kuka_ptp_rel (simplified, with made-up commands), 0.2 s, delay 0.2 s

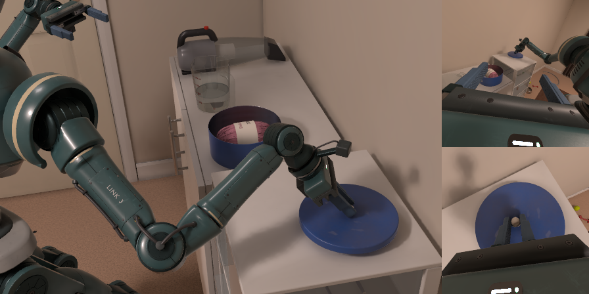R joints -17 55 44 99 -148 85 37, 342 -700 130, 32 -54 -78, -85 -52 1, 20. L joints 41 35 -16 108 121 -73 134, 424 88 337, -6 -100 -7, -100 7 -6, 110. Torso joints 364. Camera -499 -1033 888, 66 50 -56, 58 -81 -6

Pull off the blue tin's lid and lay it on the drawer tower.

R: PTP_REL {A1 0.01, A2 -0.34, A3 -0.53, A4 -0.46, A5 -0.27, A6 -0.77, A7 0.05}
R: GRIP(0.5)
L: PTP_REL {A1 0.18, A2 -0.12, A3 -0.22, A4 -0.10, A5 -0.17, A6 0.05, A7 0.09}
